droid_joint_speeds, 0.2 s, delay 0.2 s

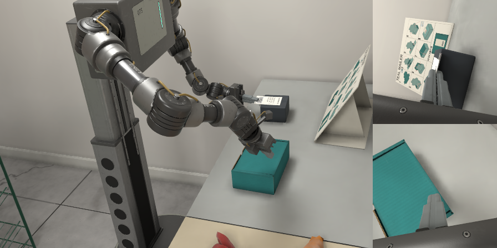R joints 67 31 -100 91 -33 -18 68, 562 -101 141, 30 45 -84, 91 -40 12, 0. L joints -21 37 -34 80 40 30 -47, 380 391 78, 98 -20 -3, -3 0 -100, 0. Torso joints 921. Base. Camera 890 -1364 1031, -39 78 -49, 92 38 -12

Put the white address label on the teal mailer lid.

[0.00, -0.01, 0.00, -0.02, 0.00, 0.01, 0.00, 1.00, -0.16, 0.23, 0.03, 0.47, 0.01, -0.30, -0.07, 1.00, 0.000, 0.000, 0.000, 0.00]
